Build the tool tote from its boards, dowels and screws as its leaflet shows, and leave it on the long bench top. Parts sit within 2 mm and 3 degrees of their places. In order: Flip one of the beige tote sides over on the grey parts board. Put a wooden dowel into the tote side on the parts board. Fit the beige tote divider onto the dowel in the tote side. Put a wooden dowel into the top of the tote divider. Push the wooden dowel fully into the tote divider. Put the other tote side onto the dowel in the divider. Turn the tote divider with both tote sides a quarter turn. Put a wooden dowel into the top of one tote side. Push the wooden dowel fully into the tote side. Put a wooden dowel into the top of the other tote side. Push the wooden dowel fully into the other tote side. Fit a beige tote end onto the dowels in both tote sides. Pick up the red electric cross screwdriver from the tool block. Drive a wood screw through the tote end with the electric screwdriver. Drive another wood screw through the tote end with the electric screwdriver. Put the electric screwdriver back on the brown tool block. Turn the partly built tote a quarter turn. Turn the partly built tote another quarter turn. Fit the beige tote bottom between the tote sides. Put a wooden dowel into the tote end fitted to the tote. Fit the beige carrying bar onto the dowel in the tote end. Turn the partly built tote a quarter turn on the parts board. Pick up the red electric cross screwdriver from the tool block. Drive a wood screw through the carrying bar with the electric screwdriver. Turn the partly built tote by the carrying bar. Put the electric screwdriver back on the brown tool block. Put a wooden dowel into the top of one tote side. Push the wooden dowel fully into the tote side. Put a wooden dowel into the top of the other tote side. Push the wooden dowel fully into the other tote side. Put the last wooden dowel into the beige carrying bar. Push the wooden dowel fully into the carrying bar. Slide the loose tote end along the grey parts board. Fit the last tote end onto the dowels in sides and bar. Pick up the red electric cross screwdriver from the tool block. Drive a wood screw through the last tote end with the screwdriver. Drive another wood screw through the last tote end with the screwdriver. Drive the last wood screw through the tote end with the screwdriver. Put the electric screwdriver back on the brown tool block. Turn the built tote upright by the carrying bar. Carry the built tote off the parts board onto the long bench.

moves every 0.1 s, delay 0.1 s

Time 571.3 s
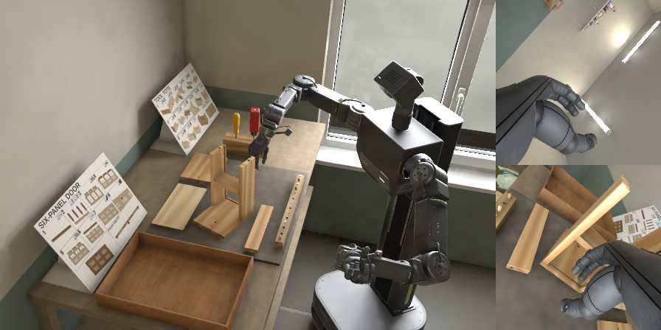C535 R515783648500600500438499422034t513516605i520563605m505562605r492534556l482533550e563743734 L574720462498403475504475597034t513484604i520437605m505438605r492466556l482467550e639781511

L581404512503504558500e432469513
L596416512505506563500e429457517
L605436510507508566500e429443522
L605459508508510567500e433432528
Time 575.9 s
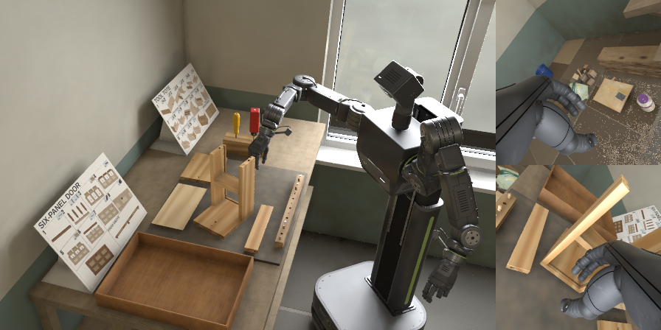C535 R515783648500600500438499422034t513516605i520563605m505562605r492534556l482533550e563743733 L636784489500600500569500572034t513484604i520437605m505438605r492466556l482467550e635680542

Le496502500
L501499500e491503499
Le487505499
Le487505498
L500500500500500501500
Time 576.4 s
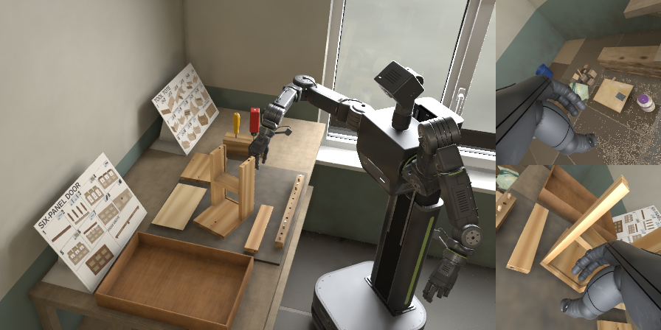C535 R515783648500600500438499422034t513516605i520563605m505562605r492534556l482533550e563743733 L636783489500600500569500572034t513484604i520437605m505438605r492466556l482467550e633681542

hold
hold
hold
B501501497
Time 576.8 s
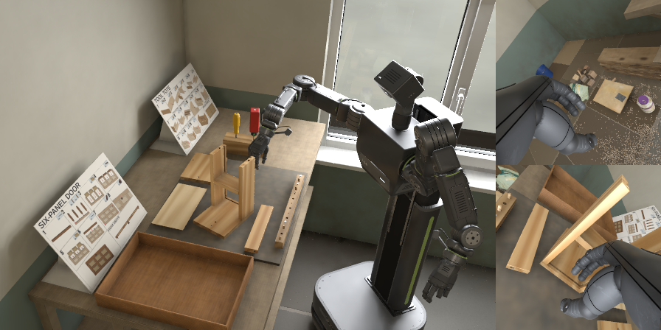C535 R515783648500600500438499422034t513516605i520563605m505562605r492534556l482533550e563743733 L636783489499600500569501572034t513484604i520437605m505438605r492466556l482467550e631681542

B505503488
B511506475
L500500499 B517509461
B522511449
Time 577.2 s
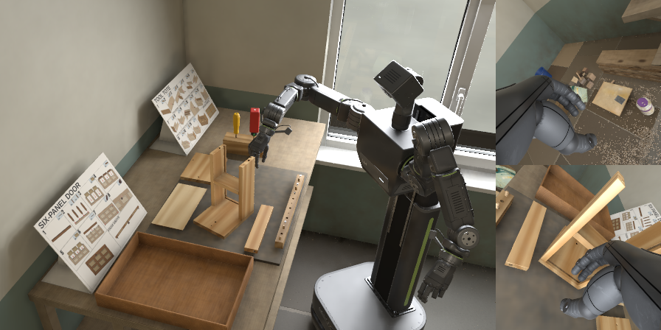C535 R515782651499600500435499424034t513516605i520563605m505562605r492534556l482533550e565743734 L630783488499600500571501570034t513484604i520437605m505438605r492466556l482467550e627681541

B526513439
B529515431
B532516425
B534517421
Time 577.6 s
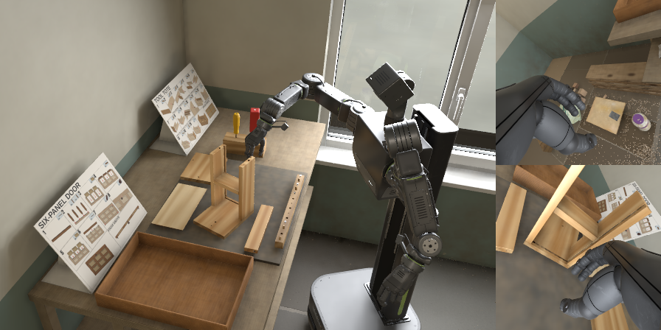C535 R511783664500600500423499436034t513516605i520563605m505562605r492534556l482533550e575743739 L598783485499600500582501557034t513484604i520437605m505438605r492466556l482467550e604681537

B535517419
B534517420
B533516424
L502499501500500500500 B530515430
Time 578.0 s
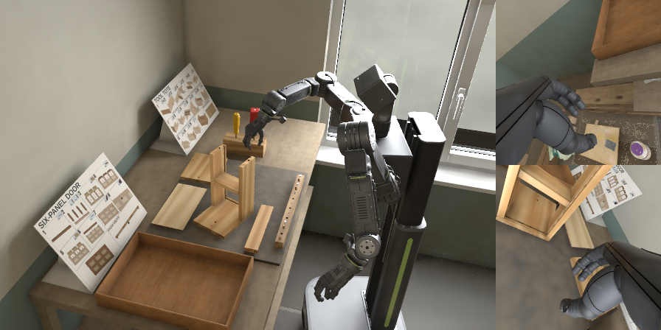C535 R510783683500600500411500455034t513516605i520563605m505562605r492534556l482533550e589743742 L555784489500600500593500537034t513484604i520437605m505438605r492466556l482467550e572681539

B526513439
B521511449
B517509461
B511507473
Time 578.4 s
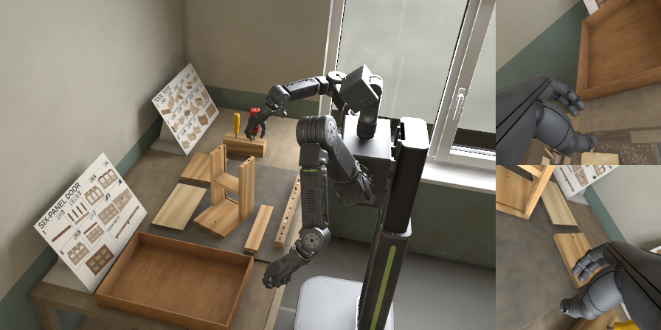C535 R513783699500600500404500471034t513516605i520563605m505562605r492534556l482533550e602743742 L522784500500600500598500520034t513484604i520437605m505438605r492466556l482467550e548681546

B505503487
hold
hold
hold
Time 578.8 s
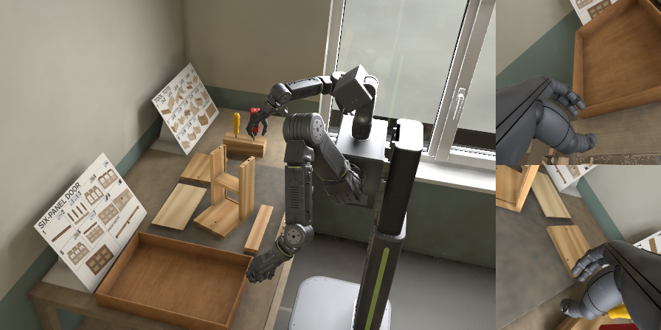C535 R514783703499600500403499476034t513516605i520563605m505562605r492534556l482533550e605743742 L513784503500600500599500515034t513484604i520437605m505438605r492466556l482467550e542681548

hold
hold
hold
hold
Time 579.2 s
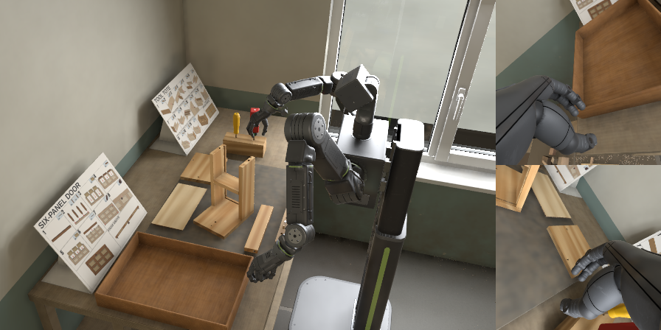C535 R515783703499600500403499476034t513516605i520563605m505562605r492534556l482533550e605743742 L513783504500600500599500515034t513484604i520437605m505438605r492466556l482467550e542681548

hold
Li500499500
Lt499505501i499494502m500506497
Lt499514501i497485501m499518486
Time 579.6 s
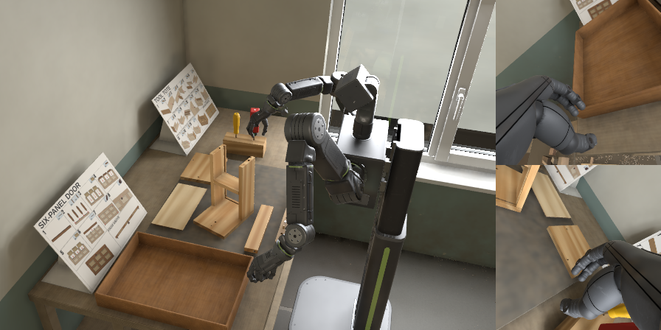C535 R515783703499600500403499476034t513516605i520563605m505562605r492534556l482533550e605743742 L513783503500600500599500515034t513484605i520437605m505438605r492466556l482467550e542681548

Lt500521499i495479499m499525469
Lt501521498i495481497m500517468
Li496488498m501506475
Lm501501490
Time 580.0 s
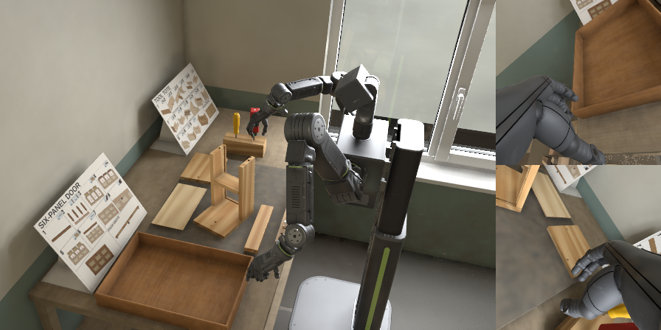C535 R515783703499600500403499476034t513516605i520563605m505562605r492534556l482533550e605743742 L513783503500600500599500515052t513504605i515416605m504463576r492466556l482467550e542681548

Lm500501495
Lm500500497
R499500498500500501500t500505500i500496500m500495500 L499500502t499496501i499504501m500500497
R494501495499498503500 L495501507500502500500i500505501e491504508
R485504490497496505500t500505500i500496500m500495500 L488503515500504500500t500495501i500505501
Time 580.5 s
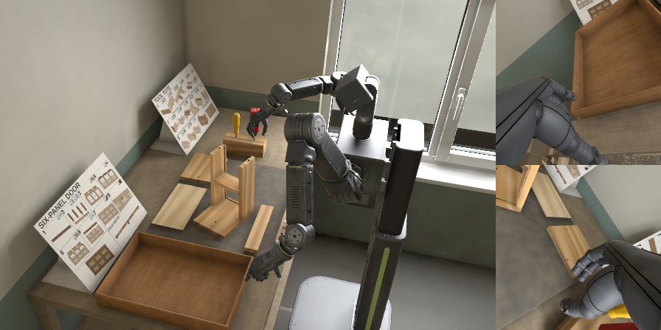C535 R514783703499600500403499476032t513517605i520562605m505561605r492534556l482533550e605743742 L513783504500600500599500515059t513510603i513414605m505463563r492466556l482467550e542681548

R474508484495494509500i500500501m500499499 L477506526500508500500t500493500i500502499
R463511478494492513500t501517495i499492499m500492497r500500498l501500499 L468509536500511500500t500494500i500499499
R456513473493490517500t500501500i500497500m500499500r500499500l501500500 L461510544500513500500t500495500i500497498
R451514470492488519500m500501501r500500501 L458511548500514500500t500495500i500497498e485508525
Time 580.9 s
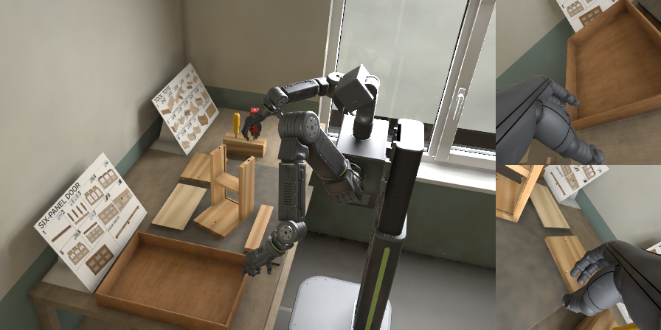C535 R506785698491599495405490471019t513525604i520558605m505555604r492534555l482533550e599744741 L507785511500600500600500508046t513502604i513423607m505463562r492466556l482467550e537683554

R449515469491488519500r500500501 L456511550500514501500t500494500i500497498e486509525
R448515469491488520500 L456512551501515501500t500495500i500493498e485511524
R448515469491488520500i500501500 L456512551501515501500t500495500i500492498e485513524
R448515468491488520500t500499500 L456512552501515500500t500496500e484514523
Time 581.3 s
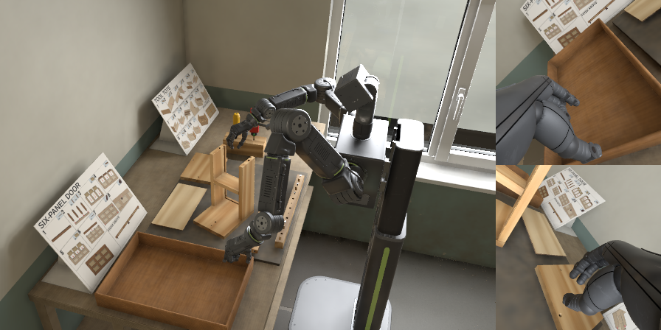C535 R488790688472594483415467460021t513523605i520556605m505556605r492534556l482533550e587750738 L492789528500600500600500491040t513496604i513422607m505463562r492466556l482467550e532686563

R447514468492488520500 L455511552500515501500t500496500e485515522
R446514468492488520500 L455511552500515501500t500496500
R446515469492489520500 L455511551501515501500
R449518471491489519500 L455511551501515501500t500497500
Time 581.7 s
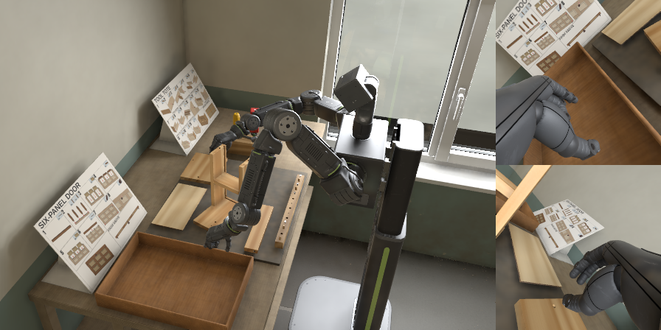C535 R469795676455584469431446452022t513522605i520557605m505556605r492534556l482533550e572763730 L476794546500600499596499473038t513491604i513417606m505463562r492466556l482467550e527691571

R455521474491491518500 L455511550501515501500e481528528
R464525478492492515500 L455511551500515501500t500498500e481534534
R475528484495495511500 L455511552500515501500t500498500e482538535
R486528490497497507500 L455511553500515501500t500498500e483539530
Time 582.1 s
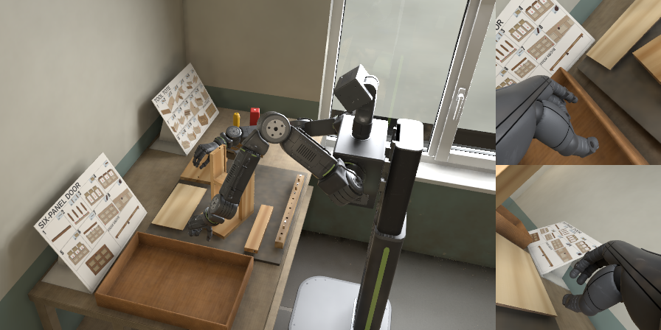C535 R452801667444570455450429451022t513522605i520557605m505556605r492534556l482533550e560784708 L461798563500600500590500457036t513488604i513417606m505463562r492466556l482467550e521700580

R494522494 L455511552501515501500e483540522
R499515497 L456511552501515501500e483541515
R501508499 L456511551501515501500t500499500e483544509
L457512550500514501500t500499500e483546503
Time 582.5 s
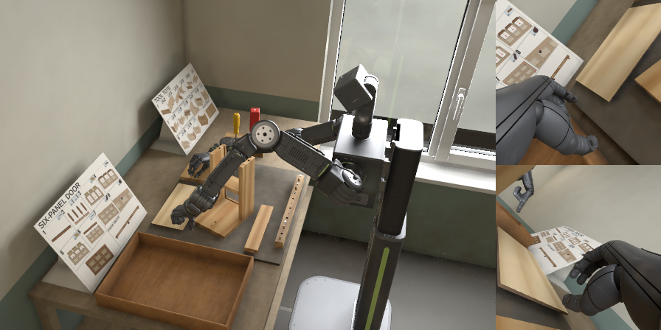C535 R448809664442565452456425451022t513522605i520557605m505556605r492534556l482533550e555788698 L445802582501600500581499441034t513486604i513417606m505463562r492466556l482467550e516713589

R502500500500500500500 L461514544500512501500t500494499i500508502r500500499l501500499e483548498
L469517535500510501500t500503500i500499500r500500499l501500500e484546492
L480520524500507501500t500499500i500501499r500500501
L488520513t500499501i500499499r500500501
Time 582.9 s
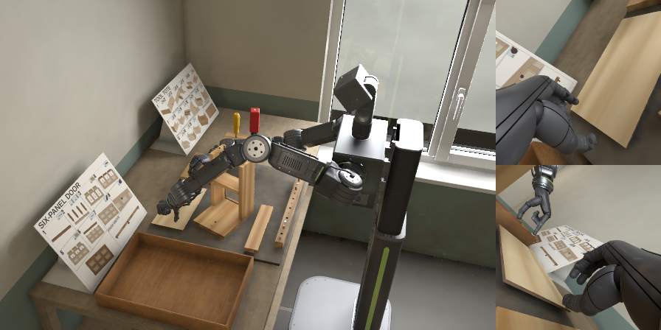C535 R448810664442565452456425451022t513522605i520557605m505556605r492534556l482533550e555789697 L432807598501600500571499430029t513484604i513420607m505463562r492466555l482467550e511728590

L495516505t500498500i500500499
L498511501t500498500i500498499
L501506500501501501500t500497500i500497498
Li500494498
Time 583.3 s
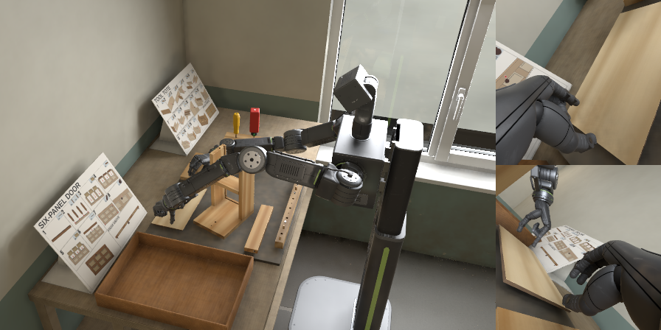C535 R448810664442565452456425451022t513522605i520557605m505556605r492534556l482533550e555789698 L428813601501600499569499427028t513483604i513423607m505463562r492466556l483468550e508736588

Lt500497500i500492498
Lt500497500
Lt500497500
Lt500497500
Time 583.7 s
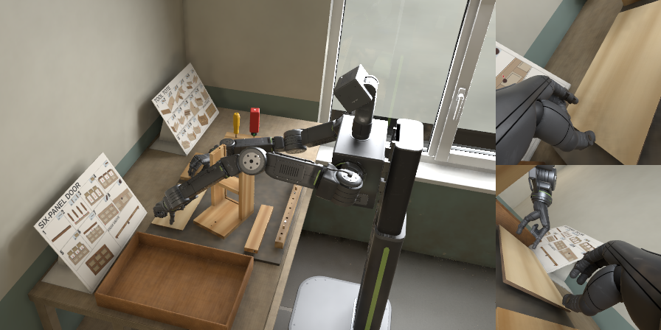C535 R448810664442565452456425451022t513522605i520557605m505556605r492534556l482533550e555789698 L428814601500600500568500427027t513480605i513418606m505463562r492466556l483468550e508737588

Lt500497500
R502498501 L501498500t500497500
Lt500497500
L502498500
Lt500498500
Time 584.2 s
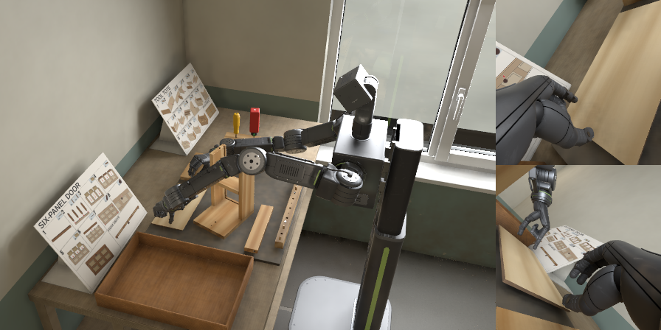C535 R448810665442565452456425451022t513522605i520557605m505556605r492534556l482533550e555789698 L428814601500600500568500427023t513475605i513416606m505463562r492466556l483468550e508737588

R501499500
Lt500498500
Lt500497500
hold
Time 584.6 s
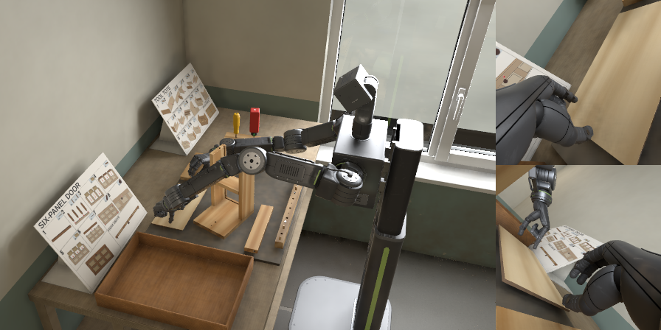C535 R448810665442565452456425451022t513522605i520557605m505556605r492534556l482533550e555789698 L428814601500600500568500427021t513473605i513416606m505463562r492466556l483468550e508736588

Lt500497500
Lt500497500
Lt500496499i500503501
Lt502478489i501527502m500500498r500500498l500500499
Lt499500500i500500499m500500501r500500499l500499500
Lt499505502i500495498m500500501
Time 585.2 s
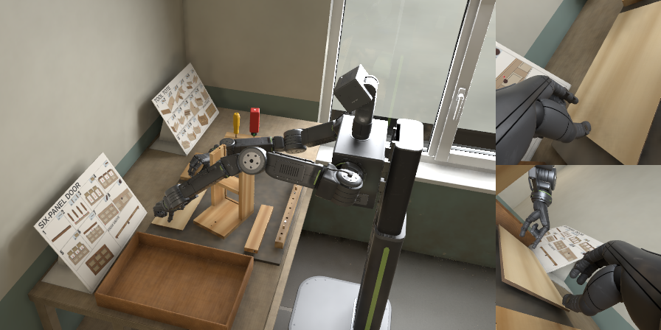C535 R448810665442565452456425451022t513522605i520557605m505556605r492534556l482533550e555789698 L428814601500600500568500427007t514463602i513424607m505463562r492466556l482467550e508736588

Li499490498m500500501r500500501
R501500499 L501502499i500501499
R501501498 L501504499500499500500l500501500
R501502497 L501508498i500503499
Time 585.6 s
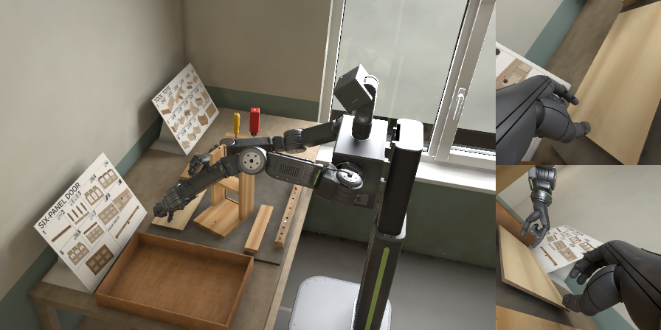C535 R448810665442565452456425451022t513522605i520557605m505556605r492534556l482533550e555789698 L428814601500600500568500427012t513468604i513422606m505463563r492466556l482467550e508736588

R500503496 L501509498i500505500
R500503497 L501509498i500506500
R500502497 L501507499499500501500i500506500
L502505499i500505500
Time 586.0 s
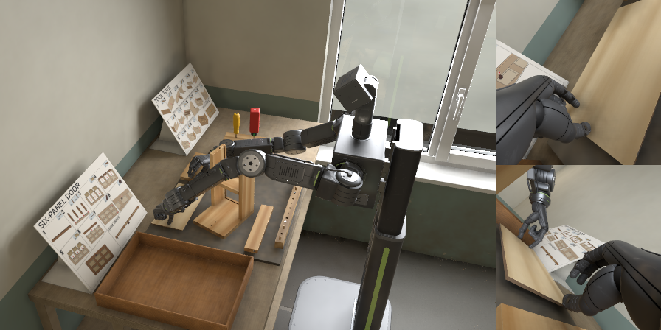C535 R447811664442565452456425451022t513522605i520557605m505556605r492534556l482533550e555789696 L428817601500600500569500427010t513468604i513428605m505463563r492466556l482468550e508739587

Li500505500
Li500505500
Lt500503500i500505500
Li500505500
Li500505500
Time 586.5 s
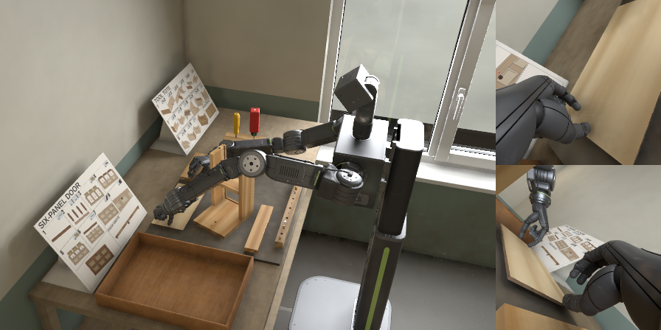C535 R447812664442565452456425451022t513522605i520557605m505556605r492534556l482533550e554789696 L428817601499600500569500427008t512469604i512433605m505463563r492466556l482468550e508739588

Lt500503501i500505500
L502505498t500503501
Li500505500
R501500499
Li500505500
hold
Li500506500
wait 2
R500501498499500500500 Li501507500
R500503498498500501500
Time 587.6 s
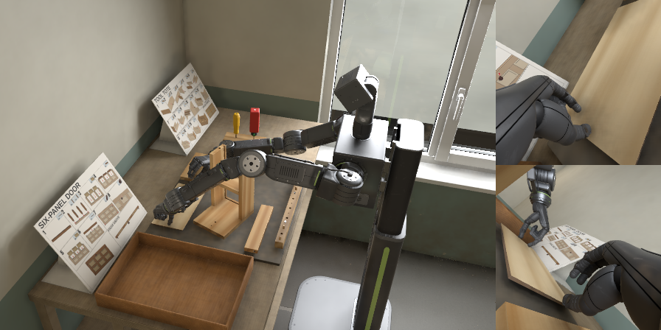C535 R448812664442565452456425451022t513522605i520557605m505556605r492534556l482533550e554789696 L428817601499600500569501427008t512470604i512435606m505464562r492466556l482468550e508739588

R500507498497500501500
R500511498495500502500 Li500508499
R500514497494500502500
R500516496493500502500
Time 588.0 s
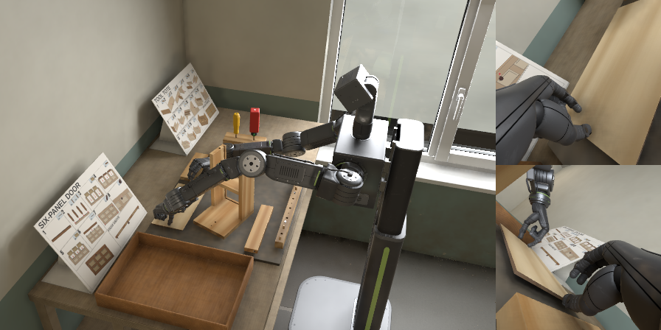C535 R447815663441562449457422455022t513522605i520557605m505556605r492534556l482533550e553789693 L428817601499600500569501427008t512471604i512436606m505464562r492466556l482468550e508739587

R500514494494500502500 Li501507499
R500514491495500501500 Li501507500
R500512488496500501500t500492501
R499502501500500500500 L498502500500500500500i500505500
